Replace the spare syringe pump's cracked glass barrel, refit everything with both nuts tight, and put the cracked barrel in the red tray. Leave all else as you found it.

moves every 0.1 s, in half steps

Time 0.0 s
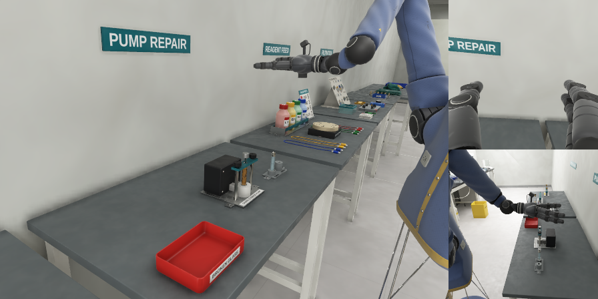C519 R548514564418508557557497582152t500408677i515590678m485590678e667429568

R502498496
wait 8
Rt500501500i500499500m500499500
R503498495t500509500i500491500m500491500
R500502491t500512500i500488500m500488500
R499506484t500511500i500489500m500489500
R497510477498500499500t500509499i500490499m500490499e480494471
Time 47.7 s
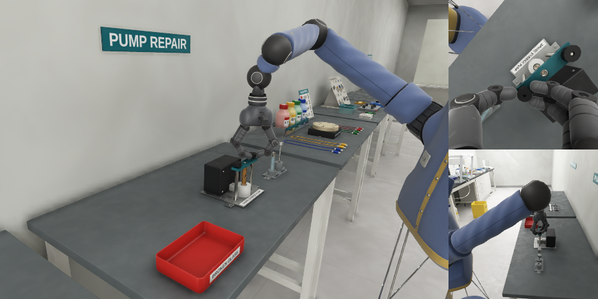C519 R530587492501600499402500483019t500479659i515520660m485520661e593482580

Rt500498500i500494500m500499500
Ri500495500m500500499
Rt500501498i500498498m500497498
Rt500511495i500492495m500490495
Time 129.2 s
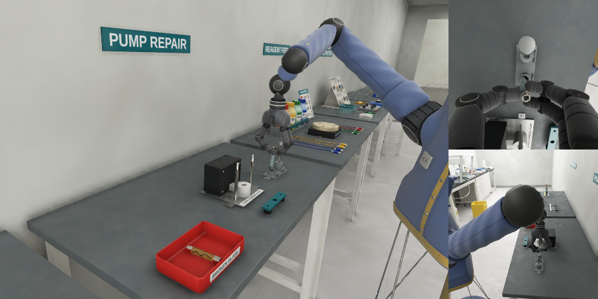C519 R553594530500600500584500445003t500486658i515511660m485511659e621477610

R495424487500496500500e520466485
R488414474501490498500e513456471
R474414455501482498500e496452452
R463424437500474500500e480456438
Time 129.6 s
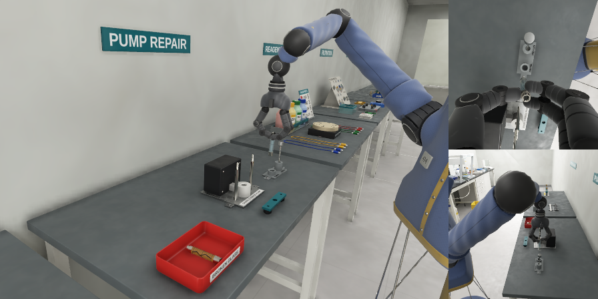C519 R549577523500600499589499454002t500486658i515511660m485511659e623468603

R454434424502468501500e468456426
R453446417502466501500e459464422
R450456413500464500500e455470420
R447466410500462500500e454474417
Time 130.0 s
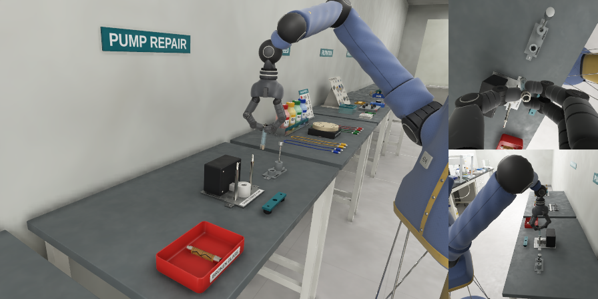C519 R539568509500600500597500474002t500486658i515511660m485511659e615459586

R445476409499462502500e452480414
R446486407499462502500e450488413
R449504410499462502500e449498419
R454524417499464502500
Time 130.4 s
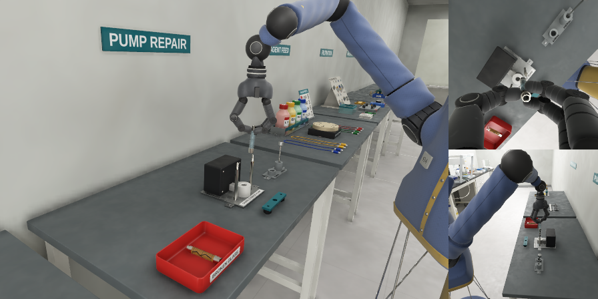C519 R526566488501600501600499505002t500486658i515511660m485511659e604455567

R466544440499474502500
R479562464499486502500
R491574485499494502500
R500580496e463540509
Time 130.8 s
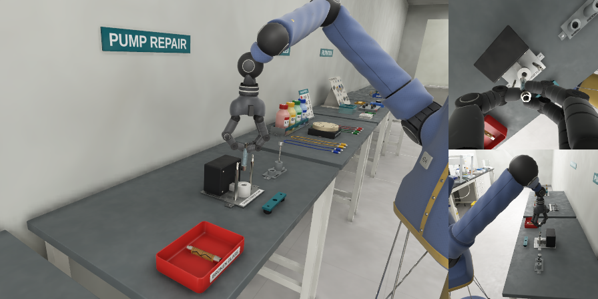C519 R522580481501600501599499516002t500486658i515511660m485511659e594461560

R503564497e473532510
R503540497e481522507
R503514499
R503502499
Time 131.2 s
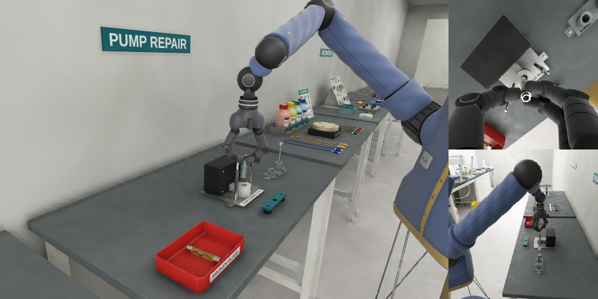C519 R522588481500600500599500515002t500486658i515511660m485511659e591465560

hold
Rt500505498i500494497m500496498
R501498498
R501502498501500498500
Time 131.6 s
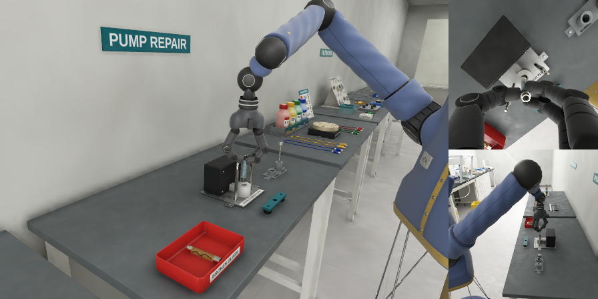C519 R522588481500600500599500515002t500486658i515511660m485511659e591465561

R500508500501500494500
R500512500502500492500
R500516500503500495500
R503518499502500496500
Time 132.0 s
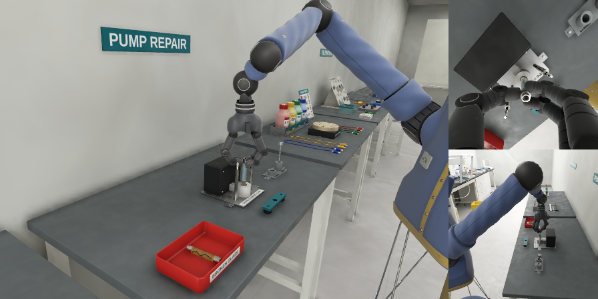C519 R521591482505600501599495515002t500486658i515511660m485511659e588467559

R503518499
R503514499
R501512498t500503499i500496498m500497499
Rt500501499i500499499m500499499
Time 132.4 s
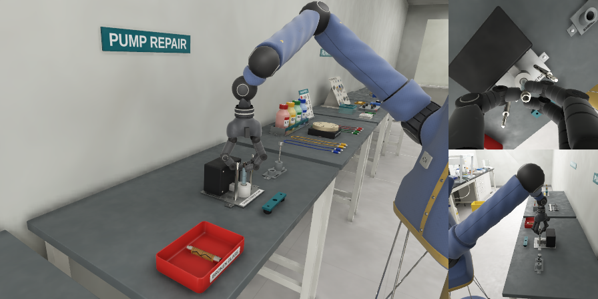C519 R521595482505600501599495515002t500486658i515511660m485511659e586469559

Rt500499500i500501500m500501500
R503500497t500498500i500502500m500502500
Rt500497500i500503500m500504500
Rt500496500i500504500m500505500
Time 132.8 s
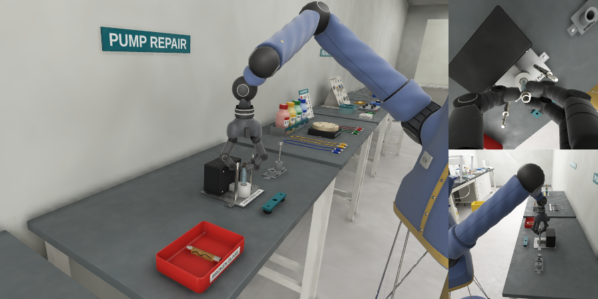C519 R522595482505600501599495515008t500483658i515513660m485513659e586469559

Rt500493500i500508500m500509500
Rt500496500i500508500m500509500
Ri500505500m500505500
Rm500501501
Ri500499501
hold
Ri500499500m500499500
